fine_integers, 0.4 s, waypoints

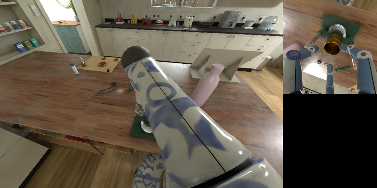R 286 172 204, 23 -18 -96, 28 95 -12, 68, tips 0 -42 146, 36 21 147, -36 21 146. Base. Head 11 46. Camera 19 166 556, 69 13 -72, 19 -98 0
28586,17241,20371,3854,28517,-2220,6768,0,-4185,14624,3585,2114,14654,-3647,2095,14630,0,0,0,1922,7979

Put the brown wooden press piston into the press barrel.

28592,17267,20897,3860,28522,-2251,6825,0,-4193,14625,3647,2151,14656,-3670,2120,14634,2,-23,-1,1919,7979
